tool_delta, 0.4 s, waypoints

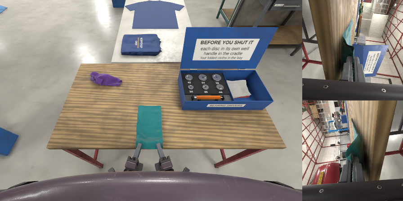R 38 711 197, -28 10 95, 0 99 -10, 2. L -58 711 197, 27 9 96, 0 -100 10, 2. Base. Head 0 56. Camera 749, 0 83 56, 100 0 0

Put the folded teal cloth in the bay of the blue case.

R521362571482500506498 L521638573519500495498 B500500500
